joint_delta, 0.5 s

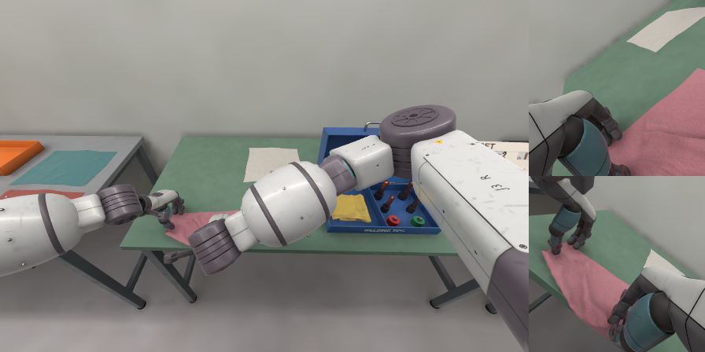R joints 107 14 -114 124 -145 87 -65, 499 127 53, 0 -1 -100, 100 9 0, 0, tips 22 52 151, 30 68 154, 6 65 153. L joints 76 72 -79 118 36 -50 59, 622 332 21, -1 0 -100, -100 10 1, 42, tips 21 -27 154, 30 -89 154, 6 -89 154. Torso joints 479. Base. Head 0 44. Camera 198 0 646, 72 0 -69, 0 -100 0

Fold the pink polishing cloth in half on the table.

R503506501472500467477500t502517493i499486495m501497499 L498499499498497501502501t501501500i500499500m500501500 B500500500
